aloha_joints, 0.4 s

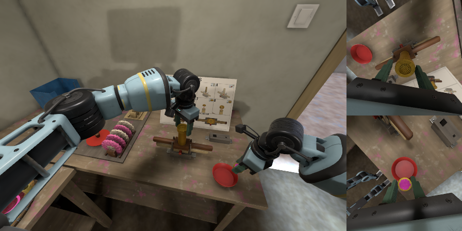R joints 82 45 -62 113 -108 87 1, 478 -173 921, 13 22 -97, 86 -51 0, 35. L joints 110 11 -85 67 -94 93 -166, 580 45 978, 1 -1 -100, 67 74 0, 59. Torso joints 444. Base. Camera 177 15 1369, 77 14 -63, 18 -98 0
[1.920, 0.187, -1.485, 1.175, -1.637, 1.621, -2.891, 0.54, 1.428, 0.786, -1.086, 1.967, -1.882, 1.526, 0.018, 0.32, 0.444, 0.000, 0.000, 0.000]

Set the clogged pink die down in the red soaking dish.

[1.924, 0.190, -1.482, 1.178, -1.634, 1.626, -2.894, 0.91, 1.423, 0.778, -1.091, 1.958, -1.891, 1.520, 0.016, 0.20, 0.444, 0.000, 0.000, 0.000]
